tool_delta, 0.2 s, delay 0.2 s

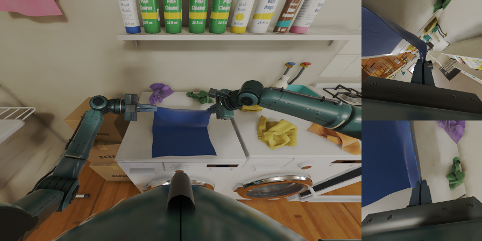R 134 364 427, -38 77 51, 1 -55 84, 2. L -118 345 422, 95 24 20, 10 -84 54, 2. Base. Head 0 45. Camera 1357, 0 71 71, 100 0 0

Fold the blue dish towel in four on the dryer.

R495526516514500506498 L531514508495492478498 B500500500
